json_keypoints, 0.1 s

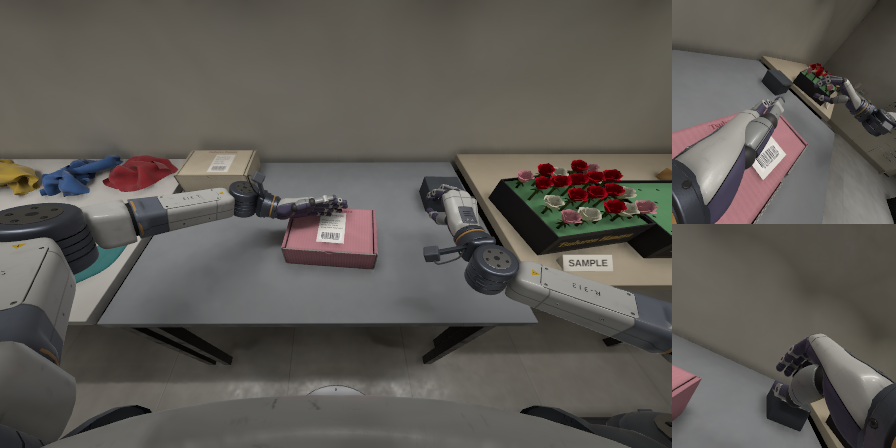R 545 -246 176, 75 13 -65, 66 -6 75, 16, tips 15 31 124, 21 62 126, 4 63 126, -13 63 121, -27 65 109. L 502 25 131, -62 -70 -35, -77 64 8, 30, tips 55 -104 74, 27 -143 97, 4 -153 102, -18 -145 98, -41 -125 82. Base. Head 0 50. Camera 125 -1 593, 65 0 -76, 0 -100 0
{"right": {"points": [455.3, -261.6, 253.7, 533.1, -245.2, 162.0, 557.1, -247.6, 189.0], "thumb": [14.9, 31.3, 124.3], "index": [21.2, 62.4, 125.6], "middle": [3.6, 62.6, 125.5], "ring": [-12.6, 62.8, 121.2], "little": [-27.5, 65.0, 109.2]}, "left": {"points": [576.3, 108.7, 173.3, 482.7, 40.6, 133.0, 520.7, 8.9, 128.9], "thumb": [55.4, -103.6, 74.1], "index": [26.6, -143.1, 96.6], "middle": [4.2, -153.4, 102.1], "ring": [-17.7, -144.8, 97.5], "little": [-40.7, -124.7, 82.1]}, "base": [0.0, 0.0, 0.000], "head": [0.001, 0.869]}

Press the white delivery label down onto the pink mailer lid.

{"right": {"points": [456.4, -268.0, 251.5, 535.3, -251.1, 160.9, 559.2, -253.5, 188.6], "thumb": [14.7, 31.3, 124.4], "middle": [3.6, 62.4, 124.6], "ring": [-12.6, 62.2, 121.3], "little": [-27.1, 65.3, 109.2]}, "left": {"points": [578.0, 110.1, 166.5, 483.4, 42.1, 128.8, 521.3, 10.5, 123.3], "thumb": [55.4, -103.6, 74.0], "index": [26.6, -142.9, 97.2], "middle": [4.1, -152.8, 102.3], "ring": [-17.5, -144.0, 97.5], "little": [-49.6, -121.9, 83.8]}, "head": [-0.002, 0.869]}
